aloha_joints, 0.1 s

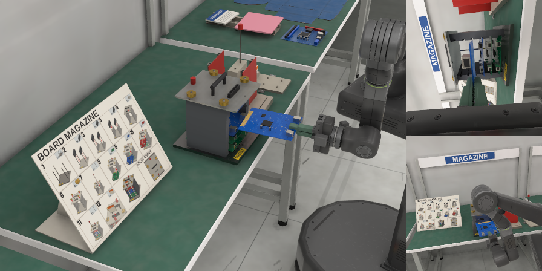R joints -107 75 118 -92 90 103, 171 395 919, 95 32 0, 0 0 -100, 1. Torso joints 537. Base. Camera -606 1736 1906, 54 -63 -55, -76 -65 0
[-1.864, 1.313, 2.053, -1.602, 1.573, 1.797, 0.01, 0.537, 0.000, 0.000, 0.000]

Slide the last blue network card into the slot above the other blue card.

[-1.849, 1.316, 2.052, -1.615, 1.579, 1.798, 0.00, 0.537, 0.000, 0.000, 0.000]
